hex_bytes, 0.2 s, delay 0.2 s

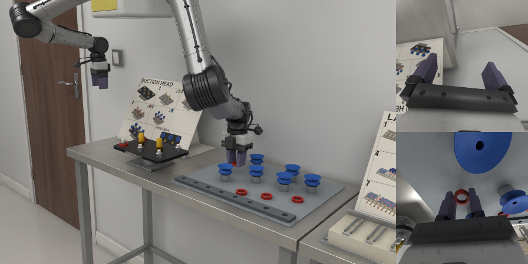R 136 447 1269, 0 100 0, 74 0 -67, 29. L -436 258 1745, 0 100 0, -50 0 86, 94. Base. Camera 489, 0 26 97, 100 -1 0

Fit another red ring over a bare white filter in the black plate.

7565EE766800800800B2F800800800800800800000800800800
